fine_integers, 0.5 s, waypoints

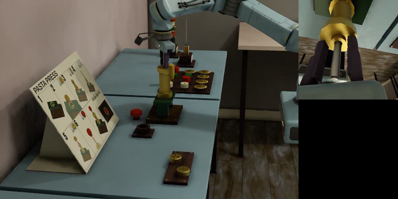R 626 10 214, 0 0 -100, 46 -89 0, 31. Camera 332 1792 727, 18 -92 -34, -98 -19 -2
62634,999,21424,30495,7460,49,3139

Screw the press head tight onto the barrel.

63386,2475,21357,21580,22789,-86,3139
